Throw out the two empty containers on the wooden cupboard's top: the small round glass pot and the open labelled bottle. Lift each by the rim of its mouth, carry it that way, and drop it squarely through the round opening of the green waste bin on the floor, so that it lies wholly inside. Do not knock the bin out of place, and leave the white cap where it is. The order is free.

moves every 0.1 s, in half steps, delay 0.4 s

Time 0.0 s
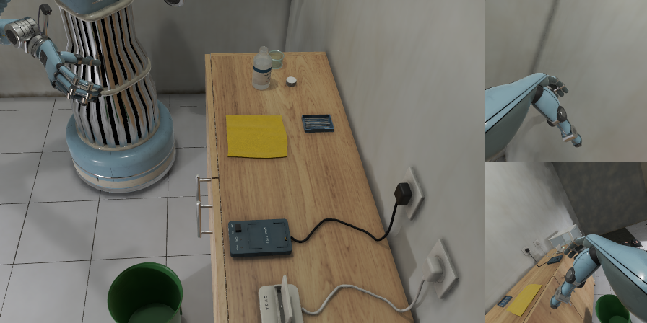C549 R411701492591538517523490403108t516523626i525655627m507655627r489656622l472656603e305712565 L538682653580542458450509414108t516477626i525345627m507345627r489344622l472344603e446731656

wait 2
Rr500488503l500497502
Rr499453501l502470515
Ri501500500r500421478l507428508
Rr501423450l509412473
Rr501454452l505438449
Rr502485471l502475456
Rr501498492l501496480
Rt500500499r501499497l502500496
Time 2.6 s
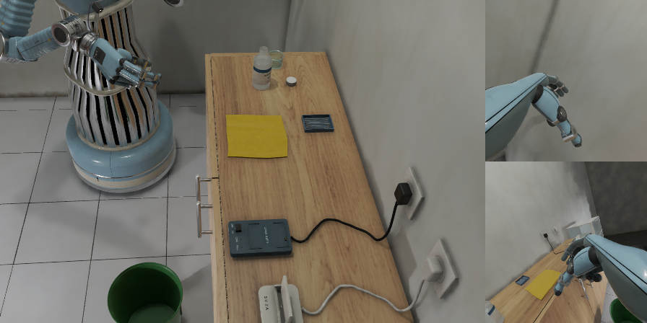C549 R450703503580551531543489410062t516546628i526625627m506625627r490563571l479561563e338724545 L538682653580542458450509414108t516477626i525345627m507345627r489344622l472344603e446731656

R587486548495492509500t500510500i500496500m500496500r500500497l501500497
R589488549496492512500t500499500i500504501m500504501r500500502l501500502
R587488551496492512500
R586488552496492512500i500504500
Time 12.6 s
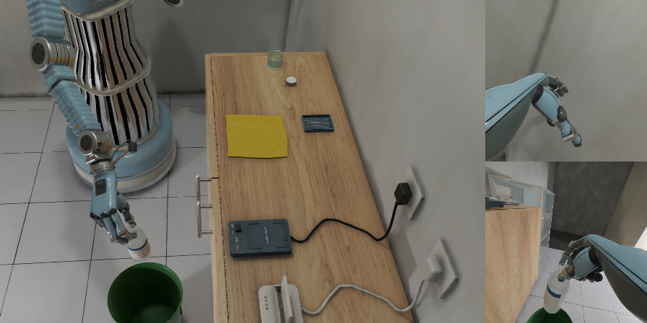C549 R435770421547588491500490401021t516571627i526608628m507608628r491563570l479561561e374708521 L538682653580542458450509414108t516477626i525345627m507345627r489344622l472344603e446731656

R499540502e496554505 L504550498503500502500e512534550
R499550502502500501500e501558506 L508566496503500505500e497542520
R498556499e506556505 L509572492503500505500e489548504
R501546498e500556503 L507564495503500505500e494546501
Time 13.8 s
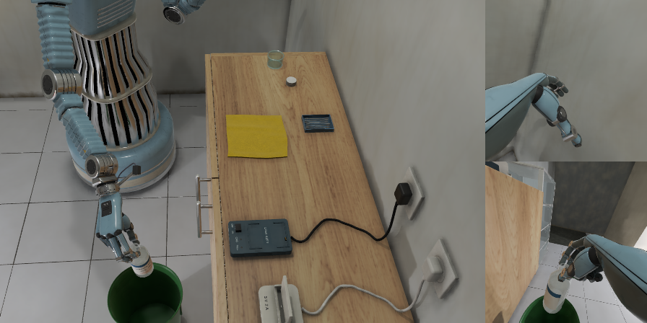C549 R435796421546588492500491400021t516571627i526608628m507608628r491563570l479561561e373739523 L541715650577551461450511414108t516477626i525345627m507345627r489344622l472344603e445755660

R500536500e495552503 L504554495505500504500e502542501
R499540502e498554503 L507560495503500505500e499542502
R500538500e499552504 L507560495503500505500e500542500
R500536500e499552504 L505558497503500505500e500542500
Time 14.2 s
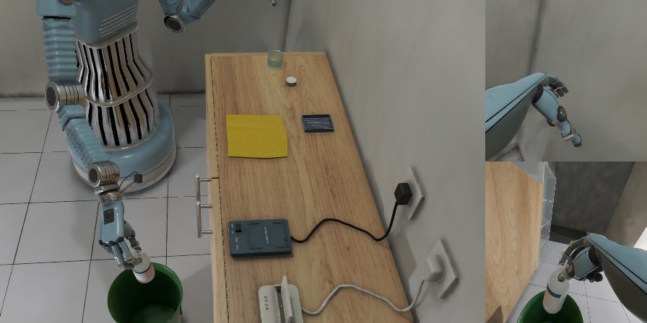C549 R435805421547588492500491400021t516571627i526608628m507608628r491563570l479561561e373750523 L542728649575555463449511415108t516477626i525345627m507345627r489344622l472344603e445764660

R498534499e498552503 L505556497503500505500e500542500
R500536500e500552503 L505558497505500507500e499542502
R503536500e502552504 L505560497505500507500e499540502
R501532498498500499500e502552504 L502556497505500504500e500540503
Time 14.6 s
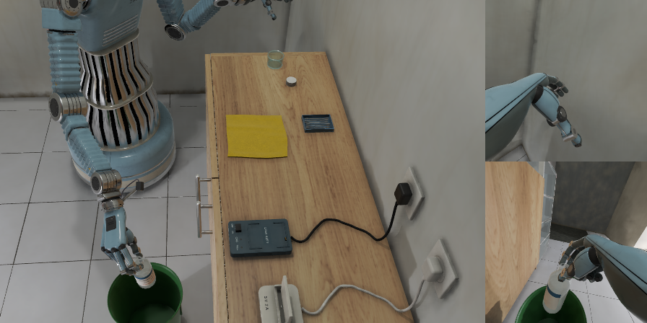C549 R435813421547588492500491400021t516571627i526608628m507608628r491563570l479561561e372762524 L543741648573559464449512415108t516477626i525345627m507345627r489344622l472344603e445773661

R500524500e499554504 L501546498505500504500e508540503
R500516500e501542506 L501532498e512532501
R501504498e506522505 Le506514499
R501496498498500499500 L500502500
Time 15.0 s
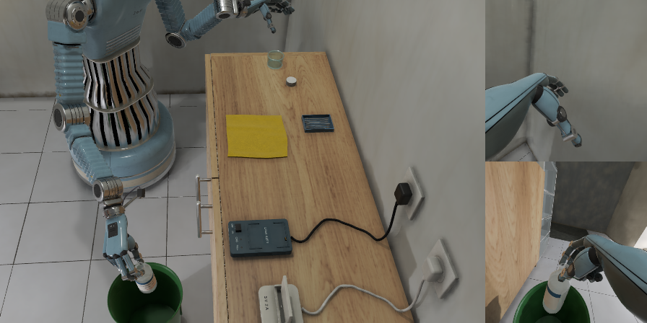C549 R435822421547588491500490400021t516571627i526608628m507608628r491563570l479561561e372773525 L544756647570563467448513416108t516477626i525345627m507345627r489344622l472344603e445782661

hold
hold
hold
Rt500503499m500498500
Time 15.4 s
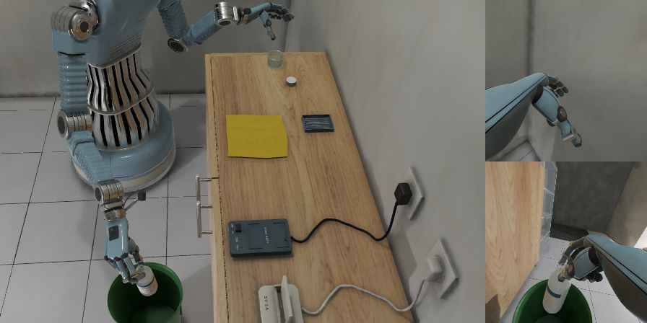C549 R435822420547588491500490401021t516571627i526608628m507608628r491563570l479561561e373779526 L544758647570564467448513416108t516477626i525345627m507345627r489344622l472344603e446787661

Rt500501500i500499500m500499500
Rt500499500i500501500m500501500
Rt500497500i500503500m500503500
Rt500496501i500505500m500505500
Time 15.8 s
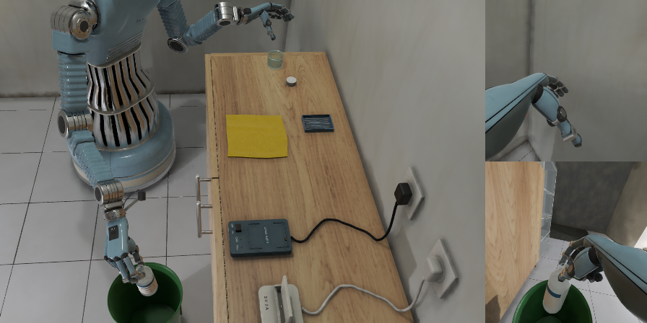C549 R435823421547588491500490401020t516571627i526608628m507608628r491563570l479561561e373779526 L544759647570564467448513416108t516477626i525345627m507345627r489344622l472344603e446786661

Rt500492499i500507500m500507500l500500501
Rt501497500i500503500m500503500r500500501
Rt500497499
Rt500497499l501500501
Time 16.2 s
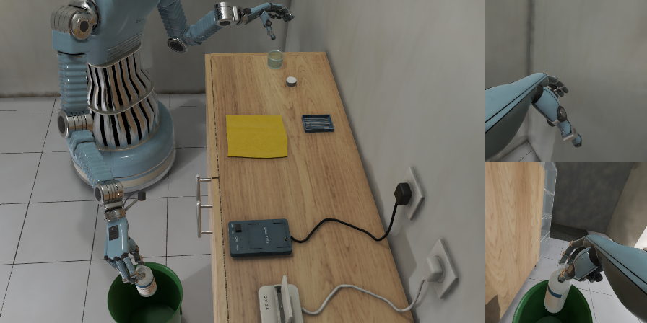C549 R435823421547588491500490401026t516568628i526610628m507610628r491563570l479561561e373779526 L544759647570564467448513416108t516477626i525345627m507345627r489344622l472344603e446786661

Rt500504498
Rt500503499
Ri500499499
hold
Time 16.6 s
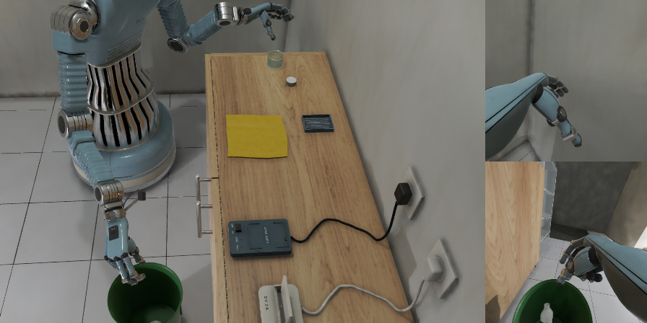C549 R435823421547588491500490401035t516562628i526614628m507614628r491563571l479561562e373779526 L544759647570564467448513416108t516477626i525345627m507345627r489344622l472344603e446786661

hold
R500478500501494498500
R502456501504488498500
R502434507505484497500 L499500502
R507418513507480495500
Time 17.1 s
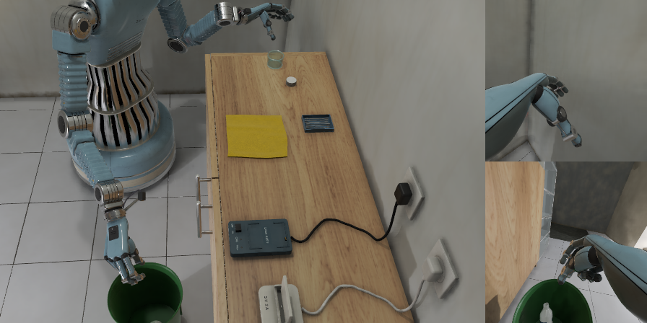C549 R435823421547588491500490400032t516565627i526613627m507614628r491563571l479560563e373779526 L544759647570564467448513416108t516477626i525345627m507345627r489344622l472344603e446786661

R514406521507478495500
R521402529508478496500
R524402537508480496500
R528404542505480497500
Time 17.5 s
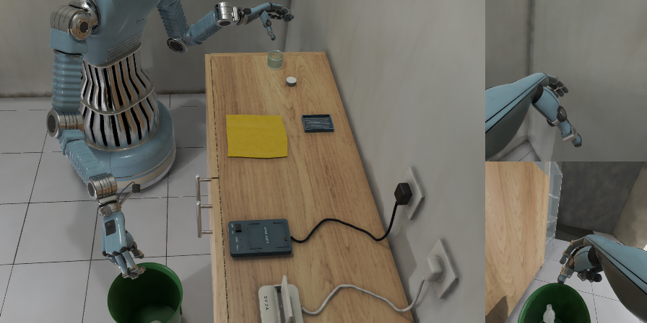C549 R436810422550587499510493401032t516565627i526613627m507614628r491563571l479560563e363774521 L544759647570564467448513416108t516477626i525345627m507345627r489344622l472344603e446786661

R530408546505482497500
R533412549507482495500
R536414554505482497500
R538416558505484497500
